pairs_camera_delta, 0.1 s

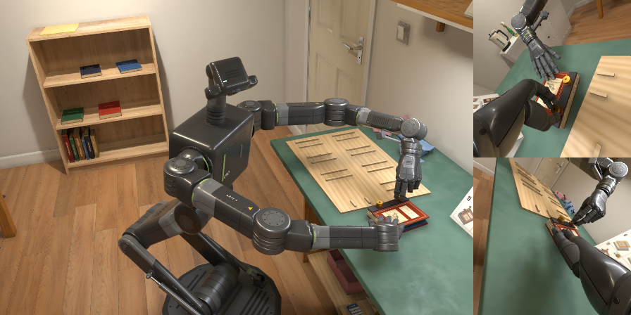R 447 279 1354, 15 72 68, 37 -68 64, 30, tips 55 104 74, 26 143 96, 5 154 102, -18 145 97, -40 123 85. L 550 124 1468, 6 86 51, 35 -50 79, 13, tips 15 -32 124, 24 -60 125, 6 -59 124, -10 -43 56, -22 -42 51. Base. Camera 955, -6 -86 -51

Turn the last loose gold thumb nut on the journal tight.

R: position x=-2 y=+10 z=+4 rotation rx=-2.9 ry=-1.0 rz=+1.6 grip=-16 thumb thumb_x=+1 thumb_y=+0 thumb_z=+0 index index_x=+0 index_y=+0 index_z=+0 middle middle_x=+0 middle_y=-22 middle_z=+19 ring ring_x=+0 ring_y=+0 ring_z=+0 little little_x=+0 little_y=+0 little_z=+0 | L: position x=+0 y=+1 z=-1 rotation rx=+0.2 ry=+0.1 rz=+0.3 grip=+1 thumb thumb_x=+0 thumb_y=+1 thumb_z=+0 index index_x=+0 index_y=-1 index_z=+0 middle middle_x=+0 middle_y=-1 middle_z=+0 ring ring_x=+0 ring_y=+1 ring_z=+0 little little_x=+1 little_y=+1 little_z=+1 | base forward=+0 left=+0 turn_left=+0.0
